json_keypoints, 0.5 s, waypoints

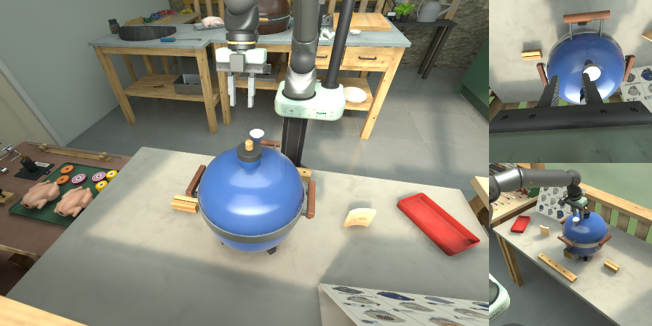R 603 -131 371, 20 0 -98, 0 100 0, 36. Base. Camera 1110 15 644, -70 -21 -68, -24 97 -4
{"arm": {"points": [579.4, -131.5, 488.2, 603.0, -159.1, 370.5, 602.8, -103.1, 370.6]}, "base": [0.0, 0.0, 0.000]}

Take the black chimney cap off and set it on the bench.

{"arm": {"points": [663.0, -77.6, 515.2, 693.9, -105.5, 399.3, 693.8, -49.5, 399.3]}}
